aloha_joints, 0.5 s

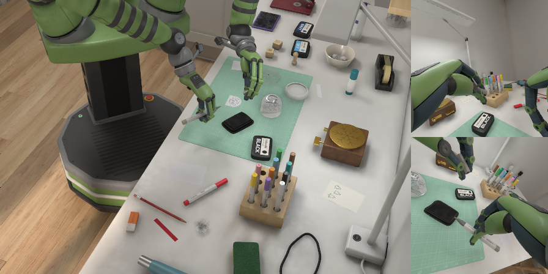R joints -6 58 34 107 70 -45 -84, 590 113 78, -1 3 -100, 95 31 0, 11, tips 18 22 147, 22 49 144, 7 48 143. L joints 11 36 -8 135 -27 -76 11, 635 243 154, 69 -37 -62, -71 -19 -68, 2, tips 15 -32 146, 23 -54 144, 6 -44 142. Torso joints 433. Camera 1614 -342 1097, -64 30 -70, 40 92 2
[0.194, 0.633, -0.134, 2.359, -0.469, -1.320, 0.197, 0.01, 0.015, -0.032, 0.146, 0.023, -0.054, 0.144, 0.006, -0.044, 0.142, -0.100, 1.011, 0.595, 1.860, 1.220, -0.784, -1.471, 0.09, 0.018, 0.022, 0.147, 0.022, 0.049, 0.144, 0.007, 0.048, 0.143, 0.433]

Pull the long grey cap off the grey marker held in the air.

[0.218, 0.616, -0.148, 2.328, -0.513, -1.286, 0.231, 0.00, 0.016, -0.040, 0.146, 0.021, -0.043, 0.139, 0.006, -0.040, 0.140, -0.245, 1.120, 0.525, 1.729, 1.405, -0.848, -1.909, 0.00, 0.019, 0.038, 0.147, 0.020, 0.035, 0.137, 0.006, 0.044, 0.141, 0.432]
